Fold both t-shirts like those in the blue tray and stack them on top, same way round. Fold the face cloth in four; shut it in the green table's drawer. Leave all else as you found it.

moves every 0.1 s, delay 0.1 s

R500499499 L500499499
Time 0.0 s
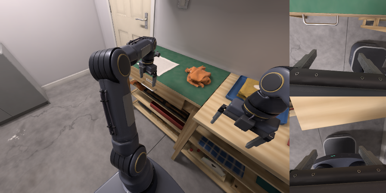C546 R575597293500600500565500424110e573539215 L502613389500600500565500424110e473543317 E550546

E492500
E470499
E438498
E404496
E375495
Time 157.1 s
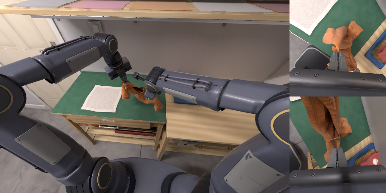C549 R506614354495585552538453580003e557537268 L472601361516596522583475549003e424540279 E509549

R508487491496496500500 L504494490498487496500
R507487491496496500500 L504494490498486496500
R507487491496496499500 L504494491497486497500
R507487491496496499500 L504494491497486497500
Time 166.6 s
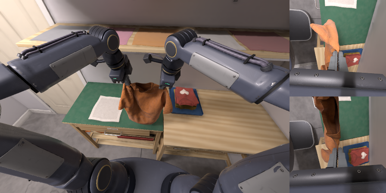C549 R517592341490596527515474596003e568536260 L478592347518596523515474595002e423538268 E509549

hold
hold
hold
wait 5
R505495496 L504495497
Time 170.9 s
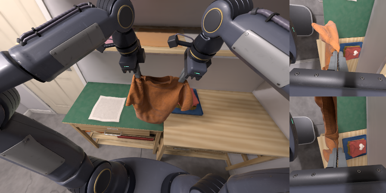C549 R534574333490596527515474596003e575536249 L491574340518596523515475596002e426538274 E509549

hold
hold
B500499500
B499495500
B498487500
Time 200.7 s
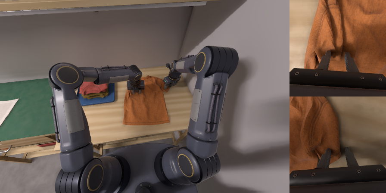C555 R542664385492598516589500546037e551555316 L483662370499598518600500505037e428571315 E493554

R498501498500500500495 L503499499500500500496
R498501498 L503499500
R498501498500500499495 L502500500500500500494
R498501497 L502500499500500500495
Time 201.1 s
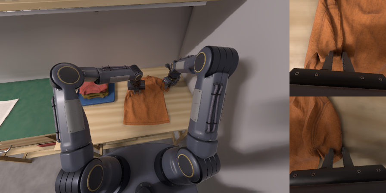C555 R541664384491598516589500546022e550555315 L484662370499598517600500505022e429571315 E493554

R498501497500500500495 L502499499500500500496
R498501497 L503499499
R498501498499500500494 L503499499500500500492
R497501497499500499494 L503500499500500500486
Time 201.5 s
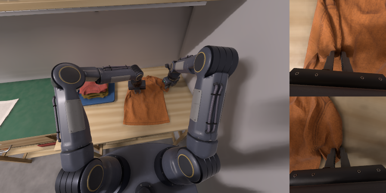C555 R540664384491598516589500546012e550554315 L485662370499598517600500505014e430571315 E493554

R497501498 L502499500
R498501498500500500500
hold
hold
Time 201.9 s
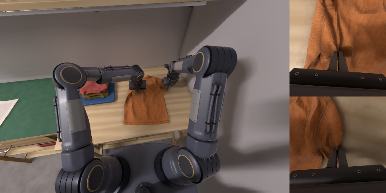C555 R539664383492598515589500546005e549554315 L486662370499599517600500505003e431571316 E493554

hold
R499500499 L499497500
R500498500 L498494501500502500500
R501495502 L497489503500503500500
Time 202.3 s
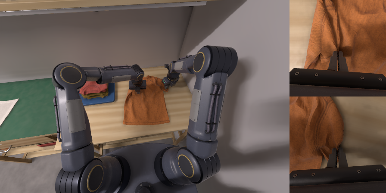C555 R539664383492598515589500546005e549554315 L486661370499599517600500505003e431571315 E493554

R501492503 L496486504500503500500
R502490503 L496485505500503500500
R502490503 L496485505501503500500
R502490503 L496484505501504500500
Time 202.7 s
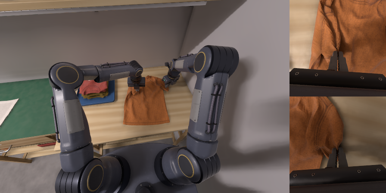C555 R540661385492599515589500546004e550554315 L484656372500599517600500500003e429570314 E493554

R502490503 L496484505500504500500
R502490503 L495485505500504500500
R502491503 L496486505500503500500
R501493502 L496488503500502500500
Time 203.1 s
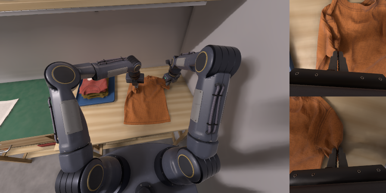C555 R541657386492598515589500546004e550553314 L483650375501598518600500495002e428569313 E493554

R501494501 L498490502500502500500
hold
L499498500
L499499499
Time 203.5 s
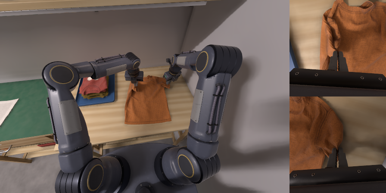C555 R541655387492598515589500546004e550553313 L482647376501598517600500492002e427568312 E493554

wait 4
R500499500500499500500 L499497500500501500500
R500498500500498500500 L498495502500503500500
R501497501500497500500 L496493504500504500500
R502496502501496500500 L494491505500506500500
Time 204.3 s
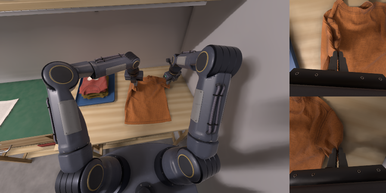C555 R541655387492599515588500547004e551553314 L481646376502598517600500491002e427568312 E493554

R502496502501494500500 L493489506500507500500
R502496502500493500500 L492488506501509500500
R502496503500493500500 L491488507501510500500e492505501
R503496503500492500500 L489489507500510500500
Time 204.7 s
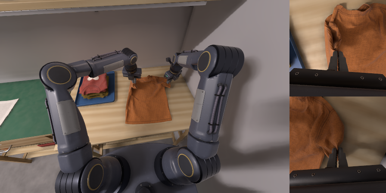C555 R542654388490598515584500554004e552553314 L479642379503598517598500481002e425568312 E493554

R503496503500492500500 L488491507500510500500
R502497503500492500500 L489492506500511500500
R503498503500492500500 L488494505500511500500
R503499503500492500500 L487497505500511500500
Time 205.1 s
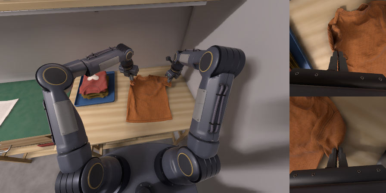C555 R543653390489598513578500563004e555554315 L474639382506598517594500467002e422570312 E493554

R502499503501492500500 L486499504500510500500
R503500503501492500500 L487500503500510500500
R503499502500492500500 L487502503500510500500
R503499502500492500500 L485503503500511500500
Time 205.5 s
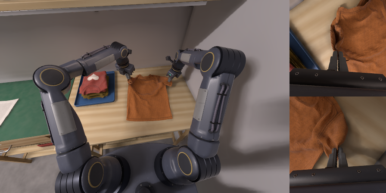C555 R545653392487598513570500572004e557556316 L469638384509598515588500453002e419571312 E493554

R503499503500492500500 L484505502501511500500
R503499503500492500500 L484506501501511500500
R503499504500492500500 L484506501500510501500
R503500503500492500500 L483506502500510500500
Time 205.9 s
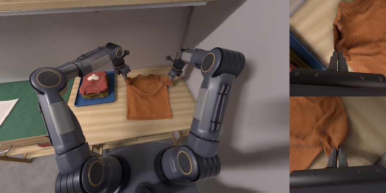C555 R546653393486598511561500579004e558558317 L463640385511598514580500440002e414574311 E493554

R503500504501492500500 L482508502500511500500
R502500504501492500500 L481509502500511500500
R502500504500492500500 L481511501500510500500
R502501504500493500500 L482512501500509500500e488513500
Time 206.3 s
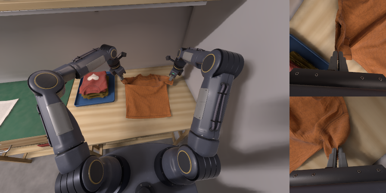C555 R547653395485598510553500585004e560560319 L457643386512598512571500430002e410577311 E493554

R501501504500494500500 L484512501500508500500e490514502
R501501503500495500500 L486510501500507500500
R501501502500496500500 L489507500501505501500
R501500501 L492505500501503501500
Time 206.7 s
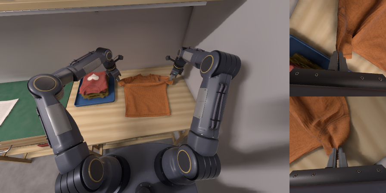C555 R548654397484598508544500590004e561563321 L449649387514598510561499421002e406581311 E493554

R500499500500499500500 L496503499500502500500
hold
hold
hold
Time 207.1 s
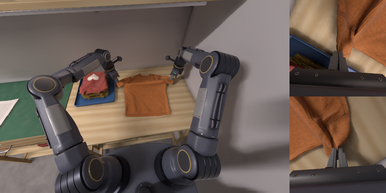C555 R548654397484598507542501591004e561564322 L447650388514598510558500419002e405582311 E493554

hold
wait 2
R501501499 L501502499
R501504499 L501505499
R502506499 L502508499
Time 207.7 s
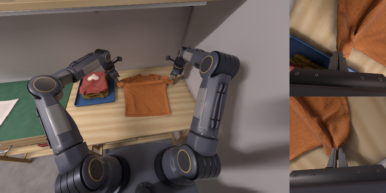C555 R548655398484598507542500591004e561564322 L447651388514598510558500419002e405582311 E493554

R502507499 L503510500
R503508499 L504511500
R503508500 L504511500
R503508500 L503512499
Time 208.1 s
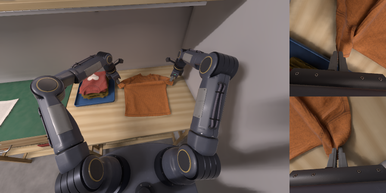C555 R549658397484598507542501591004e561565323 L449655388514598510558500419002e405584312 E493554

R502508499 L503511499
R501507499 L502509499
R501504499501500500522 L502506499500500500524
hold
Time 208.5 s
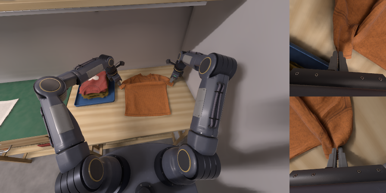C555 R550661398484598507542500591004e562567324 L450660388514598510558500419002e406586313 E493554

R500500499
hold
hold
hold
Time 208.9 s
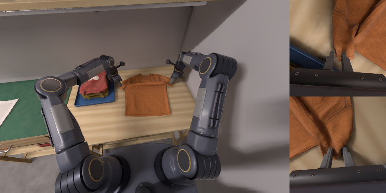C555 R550662398484598508542500591026e562567324 L450660388514598510558500419025e406586314 E493554

hold
L500500499
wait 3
R500492499 L500492499
R499484498500501500504 L500484499501499500504
R498474497 L501473498501498500500
